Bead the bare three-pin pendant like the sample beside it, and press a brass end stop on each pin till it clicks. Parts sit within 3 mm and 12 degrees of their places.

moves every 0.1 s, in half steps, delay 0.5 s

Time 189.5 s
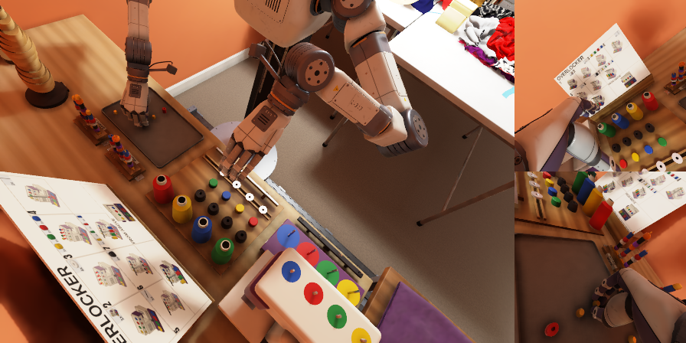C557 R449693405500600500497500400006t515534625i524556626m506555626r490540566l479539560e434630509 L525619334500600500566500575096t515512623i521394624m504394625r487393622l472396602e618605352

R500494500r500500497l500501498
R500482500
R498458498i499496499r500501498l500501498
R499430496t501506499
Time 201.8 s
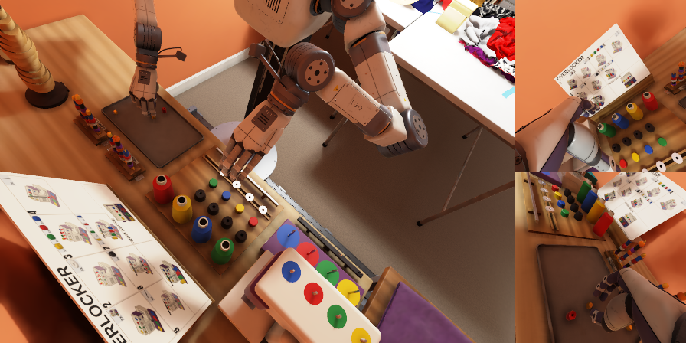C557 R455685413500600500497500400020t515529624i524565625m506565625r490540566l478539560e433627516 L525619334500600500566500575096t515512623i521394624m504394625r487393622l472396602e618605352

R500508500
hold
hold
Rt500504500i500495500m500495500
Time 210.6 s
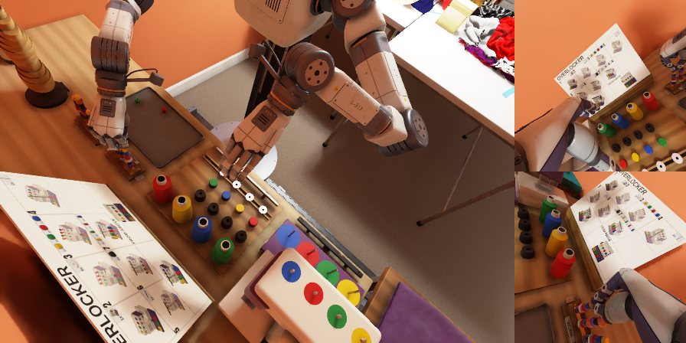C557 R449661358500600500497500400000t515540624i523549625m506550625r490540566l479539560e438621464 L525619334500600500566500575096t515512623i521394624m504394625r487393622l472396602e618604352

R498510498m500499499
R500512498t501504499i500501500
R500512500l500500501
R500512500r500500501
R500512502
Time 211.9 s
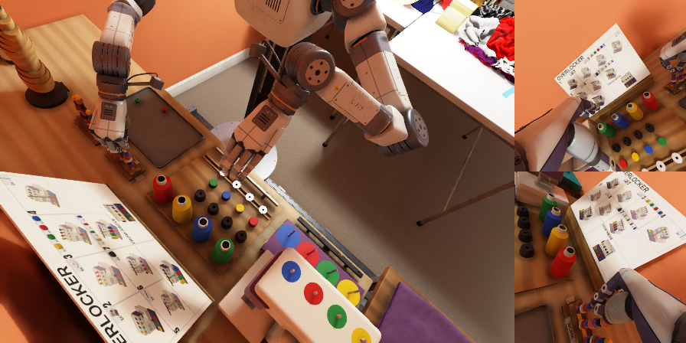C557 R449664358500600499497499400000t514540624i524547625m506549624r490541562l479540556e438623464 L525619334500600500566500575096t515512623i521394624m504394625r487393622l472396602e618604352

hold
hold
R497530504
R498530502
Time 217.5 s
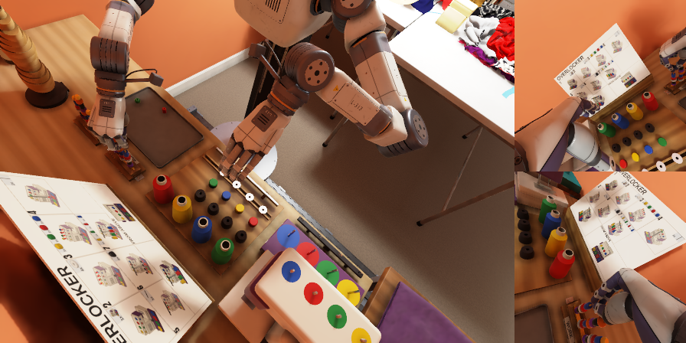C557 R449661358500600500497500400000t514542623i524550625m506550625r490542561l478540554e438622463 L525619334500600500566500575096t515512623i521394624m504394625r487393622l472396602e618604352

R523474570i499510500r500499503l500499502
R504508591l500500502e470512583
R470534599r500500501e468510601
R447540596t501499500
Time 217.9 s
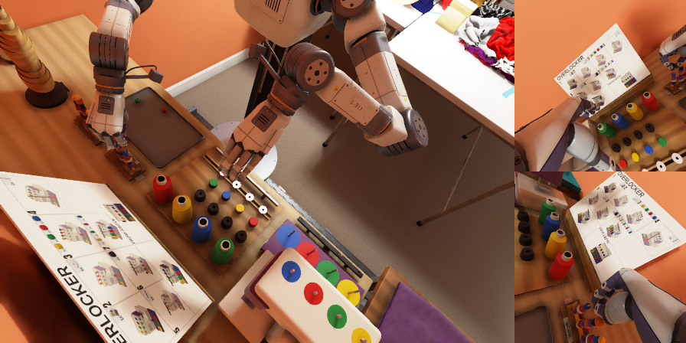C557 R449658358500600500497500400000t514540624i524552625m506553625r490541562l479540556e437621463 L525620334500600500566500575096t515512623i521394624m504394625r487393622l472396602e618604352

R433544592t501500500
R431544589
R431544588
R431546589
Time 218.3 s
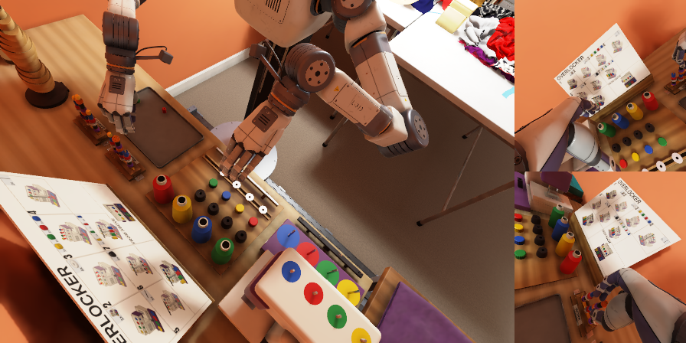C557 R452654372499600500497500400020t514529625i523564625m507565626r490540565l479539559e433622473 L525619334500600500566500575096t515512623i521394624m504394625r487393622l472396602e618604352

R431546589
R434550586
R449564566
R468578542500500498500
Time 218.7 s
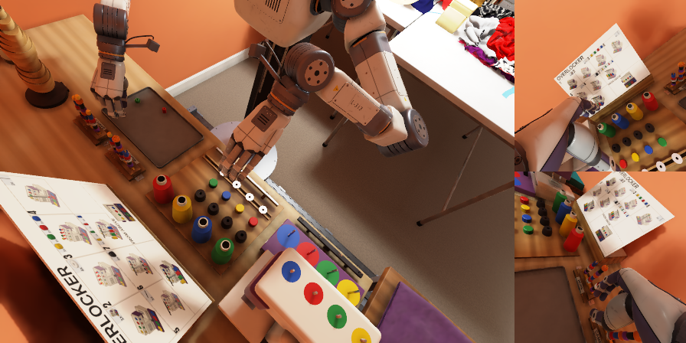C557 R440663391500600500497500400021t515529625i523564625m507565626r490540566l479539559e428622494 L525619334500600500566500575096t515512623i521394624m504394625r487393622l472396602e618604352

R485570518
R495548505
R500524500
hold
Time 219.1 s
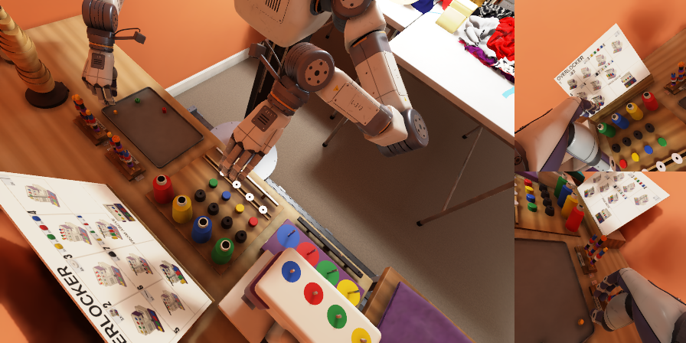C557 R427672408500600500497500400020t515529625i523564625m507565626r490540566l479539559e427619512 L525619334500600500566500575096t515512623i521394624m504394625r487393622l472396602e618604352

hold
hold
hold
R500516498
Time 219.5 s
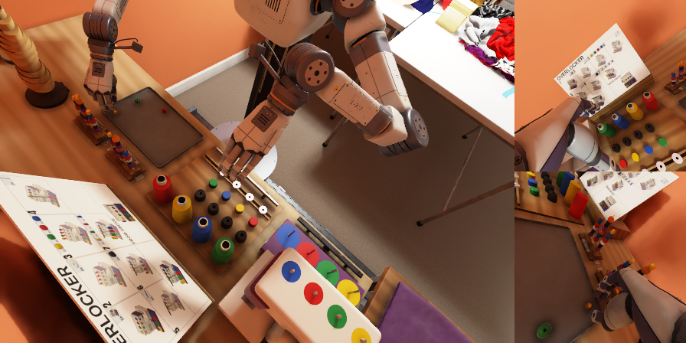C557 R424684411501600500497500400021t515529625i523564625m507565626r490540566l479539559e429621516 L525620334500600500566500575096t515512623i521394624m504394625r487393622l472396602e618604352

R500530498
R502538500
R500532500
R500524502
R498516500
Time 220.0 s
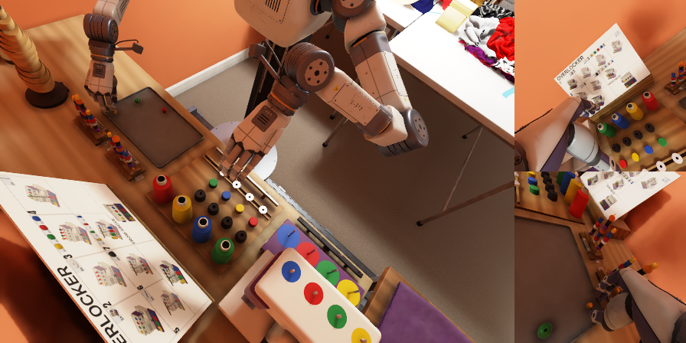C557 R424685411501600500497500400021t515529625i523564625m507565626r490540566l479539559e429621516 L525619334500600500566500575096t515512623i521394624m504394625r487393622l472396602e618604352

hold
hold
hold
Rt500506500i500495500m500494500
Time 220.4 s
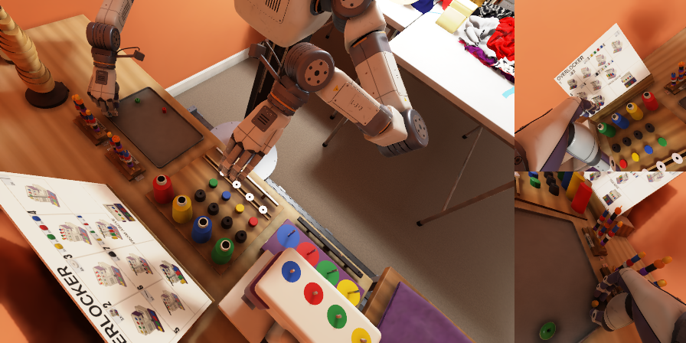C557 R424692411501600500497500400020t515529625i523564625m507565626r490540566l479539559e431624515 L525619334500600500566500575096t515512623i521394624m504394625r487393622l472396602e618604352

hold
Rt500506500i500495500m500494500
R500502500t500506500i500495500m500494500
Rt500506500i500495500m500494500
Rt500502499i500494500m499494499
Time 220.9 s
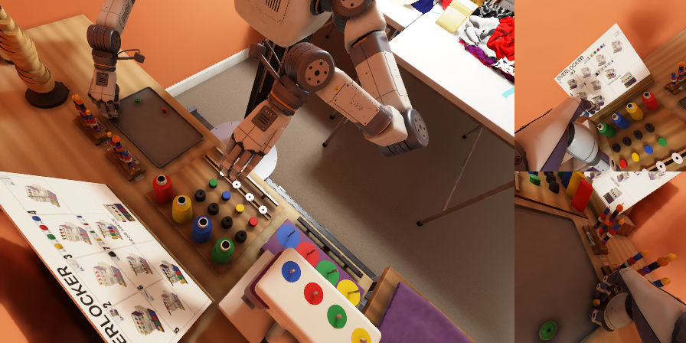C557 R424693411501600500497500400020t515529625i523564625m507565626r490540566l479539559e431624514 L525619334500600500566500575096t515512623i521394624m504394625r487393622l472396602e618604352

Rt500506498i500498499m499498498
Rt501511496i499497498m499497497r500500497l500501498
Rt501510497m500498498
Rt501510497i499496498m500497499r500500497l501500497
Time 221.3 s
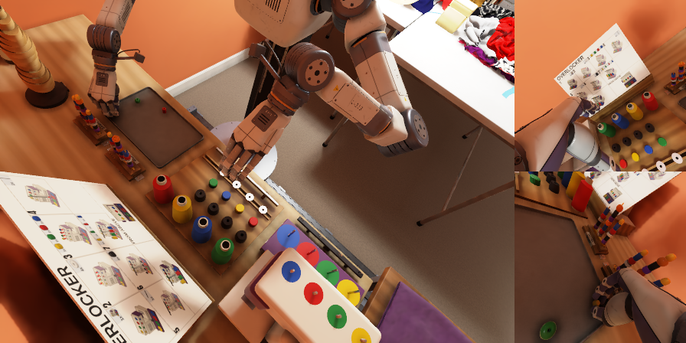C557 R424693411501600500497500400007t515535625i524558626m507557626r490540566l479539559e431624514 L525619334500600500566500575096t515512623i521394624m504394625r487393622l472396602e618604352

R500494500r500500497l501500498
R500482500
R500458498t501508498i499495499r500500497l500500498
R503430496
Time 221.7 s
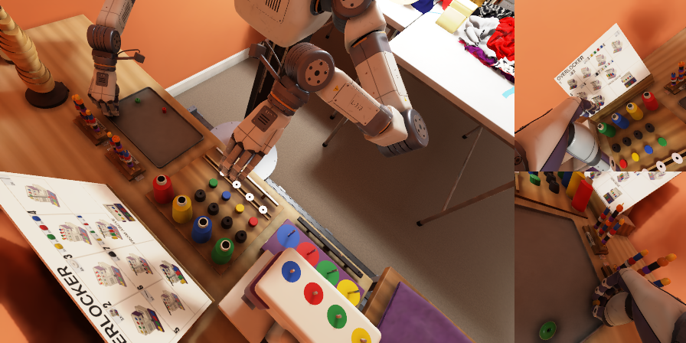C557 R424693411501600500497500400004t515537625i524557626m506555625r490540564l479539558e431624514 L525619334500600500566500575096t515512623i521394624m504394625r487393622l472396602e618604352

R513416482r500501498l500500498e480472495
R532422458
R549432434
R561442420r499501499l500501499
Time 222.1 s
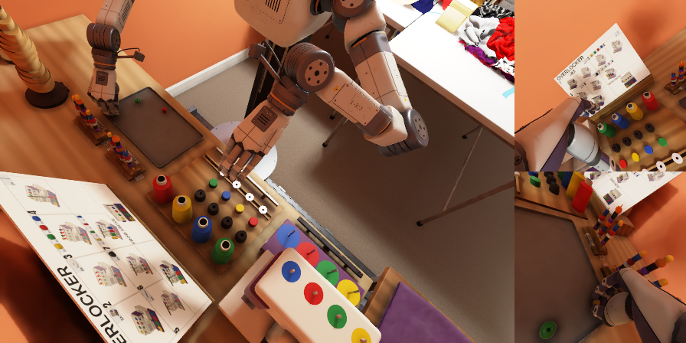C557 R424692412501600500497500400004t515537624i524557625m506555625r490540561l479540556e431624515 L525620334500600500566500575096t515512623i521394624m504394625r487393622l472396602e618604352

R564448416
R566452416
R564452416
R564452416
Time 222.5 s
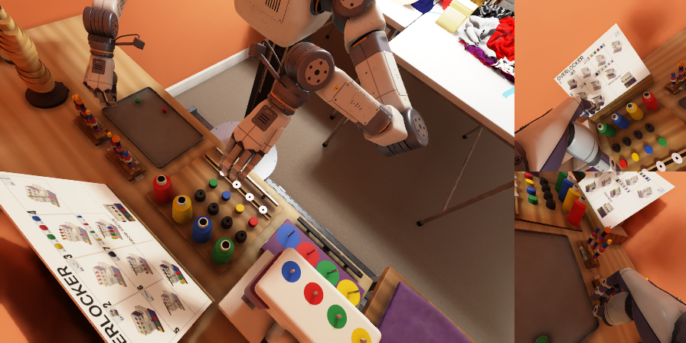C557 R428676406500600500497500400004t515537625i524557626m506555625r491541559l479540553e428620514 L525619334500600500566500575096t515512623i521394624m504394625r487393622l472396602e618604352

R564452418
R566452416
R546456411
R513468407
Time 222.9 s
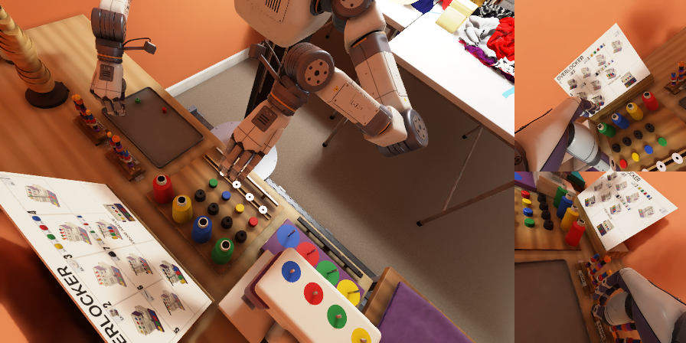C557 R440666390501600500497500400004t515537625i524557626m506555625r490542558l479541553e429623498 L525619334500600500566500575096t515512623i521394624m504394625r487393622l472396602e618604352

R483496417i499494498m500497499r500501499
R472536440
R476556468
R486552488
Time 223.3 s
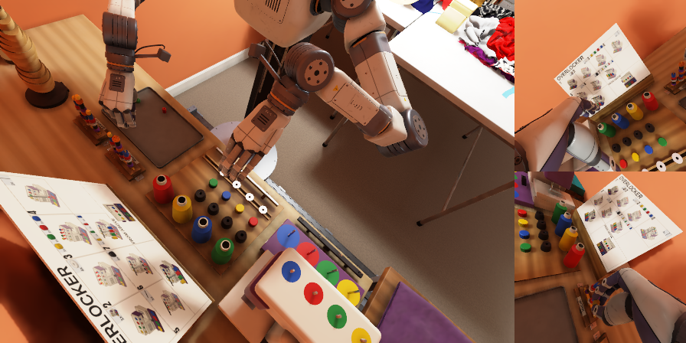C557 R453656373501600500497500400004t515537625i524557626m506555625r490542558l478541553e432623479 L525619334500600500566500575096t515512623i521394624m504394625r487393622l472396602e618604352

R496532499
R500516502
hold
hold
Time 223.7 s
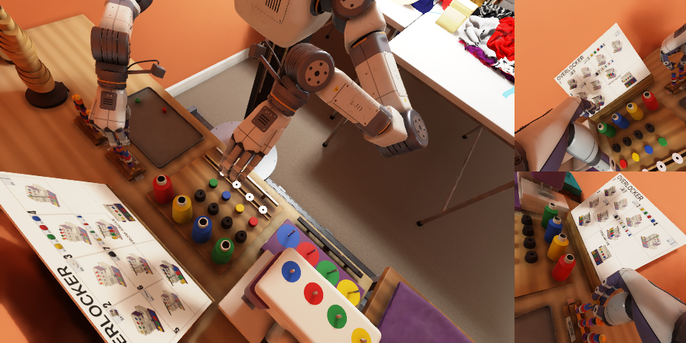C557 R450658358501600501497501400004t515537625i524557626m506555626r490542557l478541552e437621464 L525620334500600500566500575096t515512623i521394624m504394625r487393622l472396602e618604352

hold
R498502500
R498504500
R498508500e496496501
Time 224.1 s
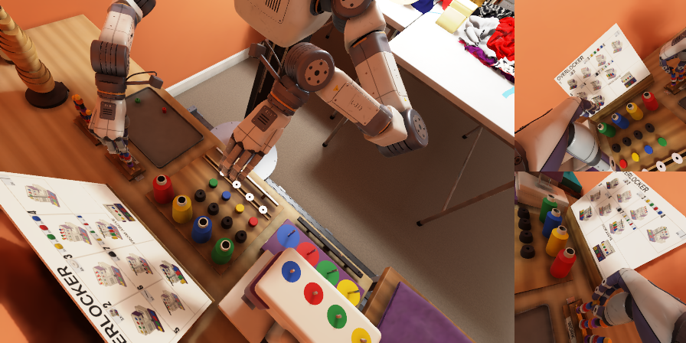C557 R449663358501600500497500400004t515537625i524557626m506555626r490542557l478541552e439623463 L525619334500600500566500575096t515512623i521394624m504394625r487393622l472396602e618604352

R500508500
R498508500
R500506500
R500506500
R500506500
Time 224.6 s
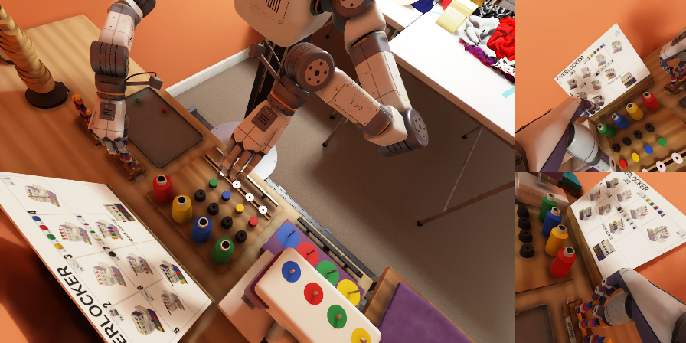C557 R449664358501600500497500400004t515537625i524557626m506555626r490542557l478541552e439623463 L525619334500600500566500575096t515512623i521394624m504394625r487393622l472396602e618604352

R500506500
hold
R500500500
hold
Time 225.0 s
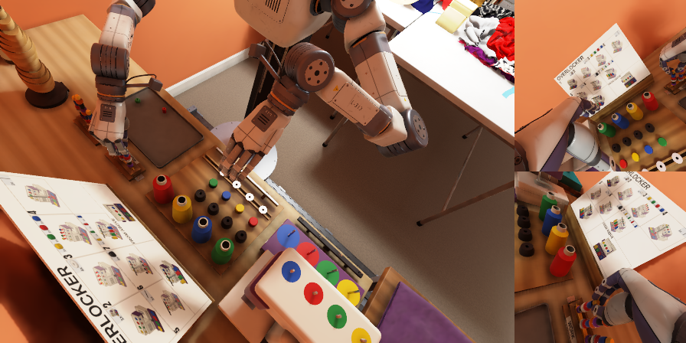C557 R449665358501600500497500400004t515537625i524557626m506555626r490542557l478541552e439623463 L525619334500600500566500575096t515512623i521394624m504394625r487393622l472396602e618605352

hold
hold
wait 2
Rt500505499i499497499m500498500
Rt500501500i500499500m500499500
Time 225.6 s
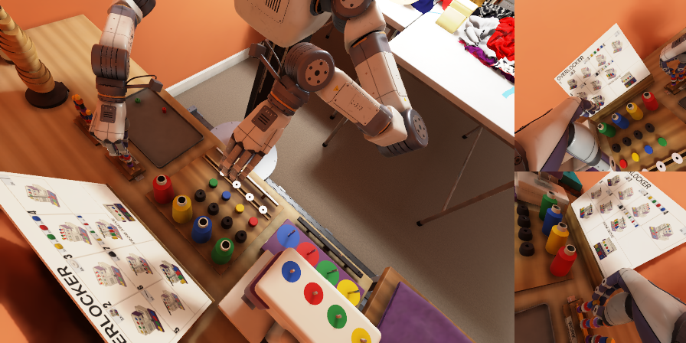C557 R449666358501600500497500400004t515537625i524557626m506555626r490542557l478541552e439623463 L525619334500600500566500575096t515512623i521394624m504394625r487393622l472396602e618605352

Rt500498500i500502500m500502500
Rt500496500i500504500m500504500
Rt500493499i500508499m500509499r500499502l500500501
Rr500498503
Rt500497500i500503500r500497504l501498503
Rm500501500r500498504l501497503
R500496500t500501500r500500502l501498503
R500490500r500500502l500500502
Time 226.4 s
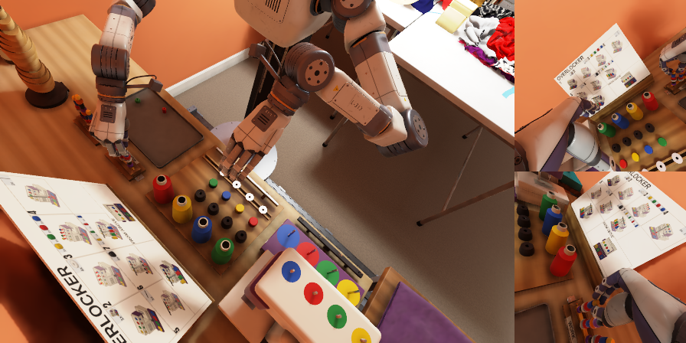C557 R449666358501600500497500400011t515533625i524560626m506558626r490542557l478541552e439623463 L525619334500600500566500575096t515512623i521394624m504394625r487393622l472396602e618605352

R502482500r500500502
R504476503r500500502l500500501
R503478505l500500502
R502486502r500501502
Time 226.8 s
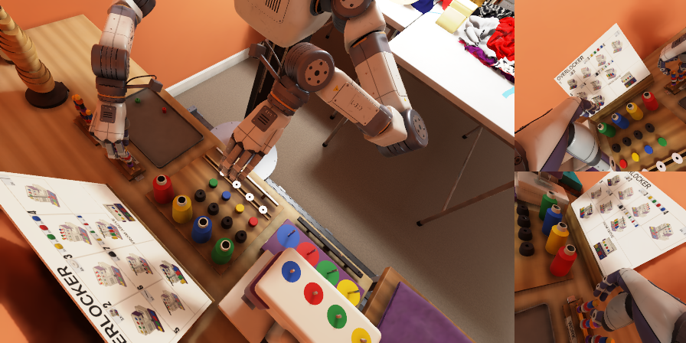C557 R449666358501600500497500400020t515529625i524565625m506564625r490539562l479538556e439623463 L525619334500600500566500575096t515512623i521394624m504394625r487393622l472396602e618605352

hold
Rl500501501
hold
Rt500505500i499495500m500496500
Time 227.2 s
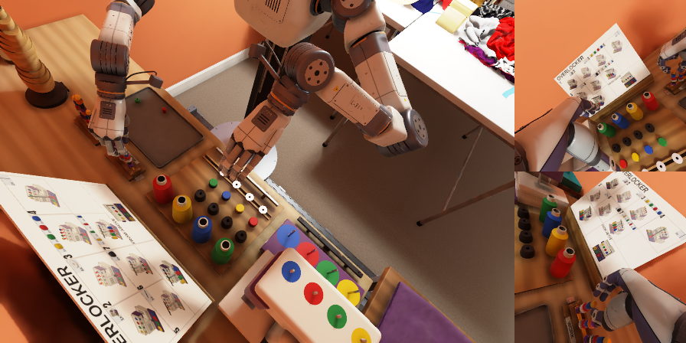C557 R449662358500600500497500400019t515530624i524564625m506564625r490539564l479538558e438622463 L525619334500600500566500575096t515512623i521394624m504394625r487393622l472396602e618605352

hold
Rt500505500i500494500m500495500
Rt500505500i500494500m500495500
Rt500505500i500494500m500495500
Rt500505500i500494500m500495500
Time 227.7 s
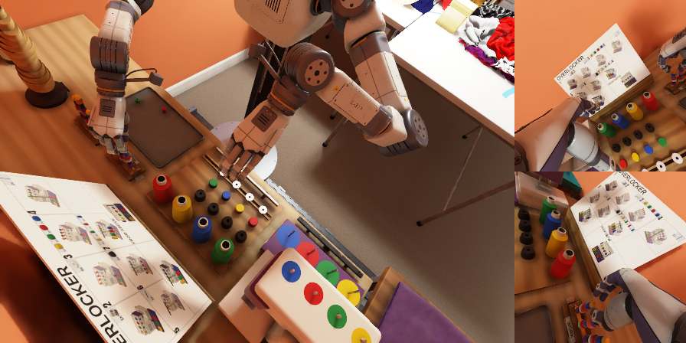C557 R449661358501600500497500400019t515530624i524564625m506564625r490540566l478539560e438622463 L525619334500600500566500575096t515512623i521394624m504394625r487393622l472396602e618605352

Rt500505500i500495500m500495500
Rt500504500m500495500
Rt500505498i499496498m500498499r500500499l501500499
Rt501510497i498494498m500496498r500500497l501500498
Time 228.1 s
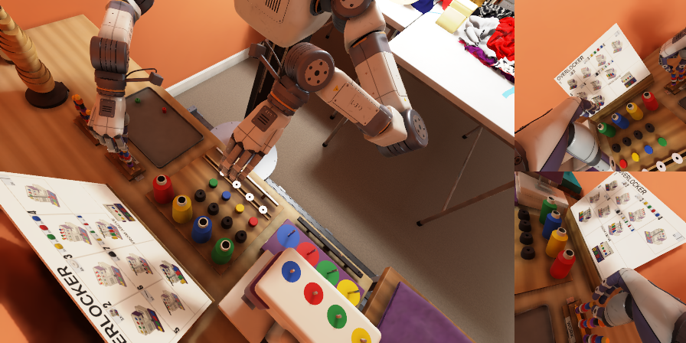C557 R449661358501600500497500400007t515536625i524557626m506558625r490540566l478539560e438622463 L525619334500600500566500575096t515512623i521394624m504394625r487393622l472396602e618605352

Rt501511496i499495498l501500497
Rt501505499i500497499m500499500r500500497
Rt500504499i500498499r500500497l500500498
Ri499498499l500501498
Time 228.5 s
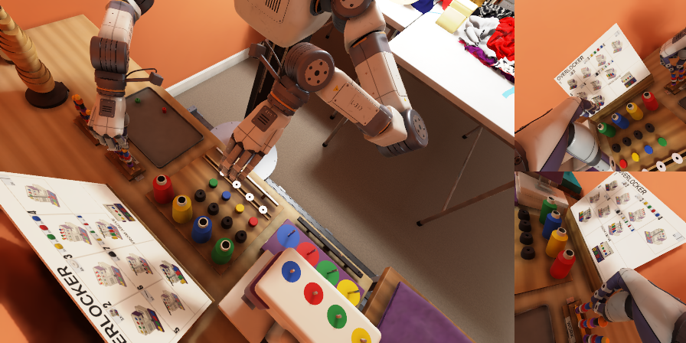C557 R449661358501600500497500400000t515541625i524551626m506552625r490540566l478539560e438622463 L525619334500600500566500575096t515512623i521394624m504394625r487393622l472396602e618605352

Rt500504499r500501498
Rr500501500
hold
hold
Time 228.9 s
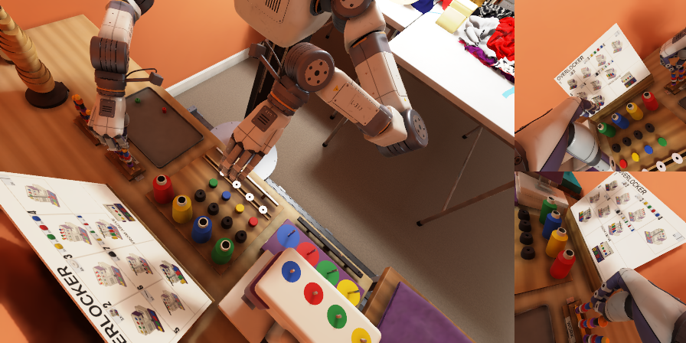C557 R449661358501600500497500400000t515543624i524550626m507552625r490540563l479539557e438622463 L525619334500600500566500575096t515512623i521394624m504394625r487393622l472396602e618605352

hold
Rl500500501
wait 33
R500506500
R498510500
R498514500
R500512500
R500512502
R500512502t501506498i499496499m499497499
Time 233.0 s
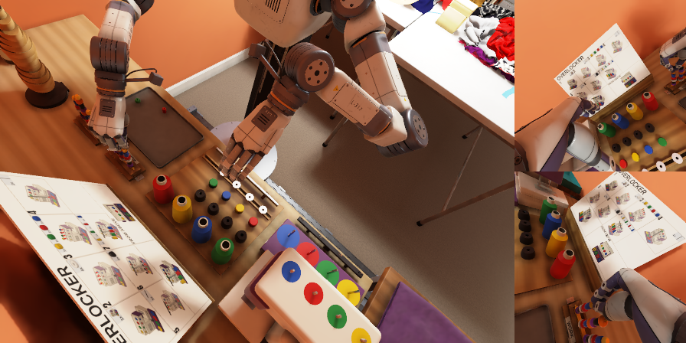C557 R449661358501600500497500400000t515543625i524551626m507552625r490541561l479540556e438622463 L525619334500600500566500575096t515512623i521394624m504394625r487393622l472396602e618605352

R500514502t501507497m499497498
R500518502l500500499
Ri499496499
hold
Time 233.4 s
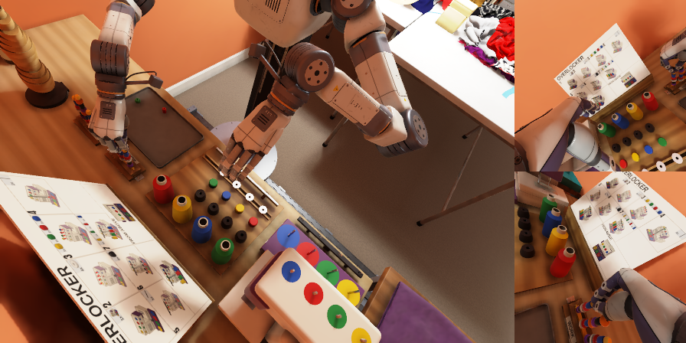C557 R449663358501600500497500400000t515543625i524550625m507552625r490541561l479540556e438622464 L525619334500600500566500575096t515512623i521394624m504394625r487393622l472396602e618605352

hold
R498518502
R497520504
R497524504
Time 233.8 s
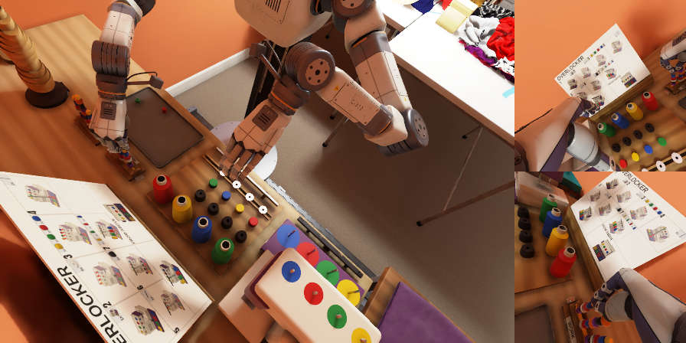C557 R449664358500600499497499400000t515544624i524549625m506551624r490541561l478540555e438623464 L525619334500600500566500575096t515512623i521394624m504394625r487393622l472396602e618605352

R497526504
hold
hold
R498514502
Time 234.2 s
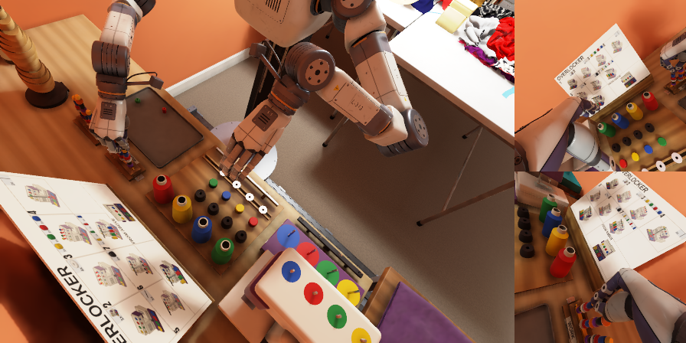C557 R449664358500600499497499400000t515544624i524549625m506551624r490541561l478540555e438623464 L525619335500600500566500575096t515512623i521394624m504394625r487393622l472396602e618605352

R498504502
R500494500
R500488498
R500488498r500500499
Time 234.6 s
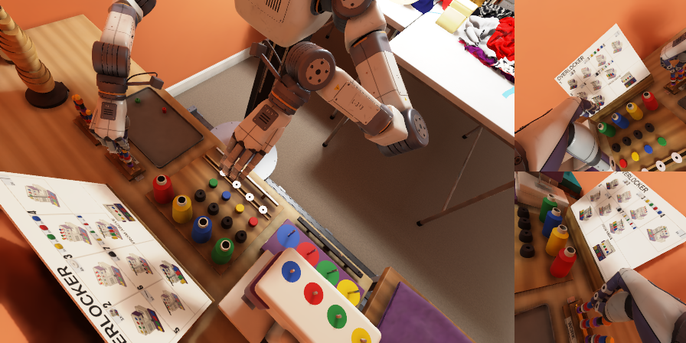C557 R449664358501600498497499400000t515544624i524549625m506551624r490541561l478540555e438623464 L525619335500600500566500575096t515512623i521394624m504394625r487393622l472396602e618605352

Rt501507498i499499499
Rt502508498i499498499m500496499
Rt502509497m500496498r500501499l501500499
R500500500m500496498r500501498
